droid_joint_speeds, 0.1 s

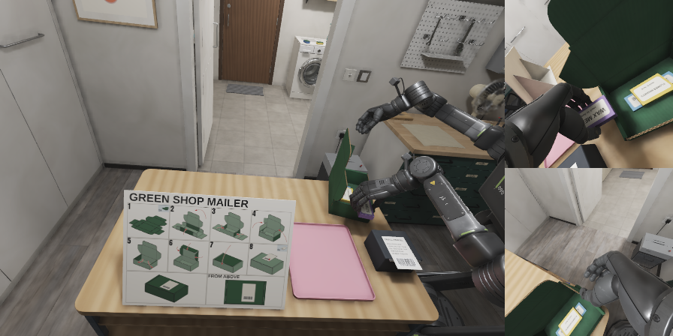R joints 103 43 -76 102 67 -93 135, 571 -178 1112, 41 51 -75, 44 -84 -33, 22, tips 15 29 125, 21 65 125, 4 65 125, -13 66 122, -28 68 110. L joints 85 37 -74 106 53 -87 68, 538 125 975, 0 -3 -100, -100 -5 1, 43, tips 16 -15 124, 21 -73 126, 4 -73 125, -13 -73 121, -28 -70 109. Torso joints 264. Base. Camera 804 836 1564, 15 -78 -61, -96 -27 10

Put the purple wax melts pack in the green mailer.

[0.00, 0.00, 0.00, 0.00, 0.00, 0.00, 0.00, 0.78, 0.000, 0.000, 0.000, 0.000, 0.000, 0.000, 0.000, 0.000, 0.000, 0.000, 0.000, 0.000, 0.000, 0.000, 0.000, 0.05, -0.64, -0.07, -0.38, -0.14, -0.15, 0.21, 0.71, 0.000, 0.000, 0.000, 0.000, 0.000, 0.000, 0.000, 0.000, 0.000, 0.000, 0.000, 0.000, 0.000, 0.000, 0.000, 0.001, 0.000, 0.000, 0.00]
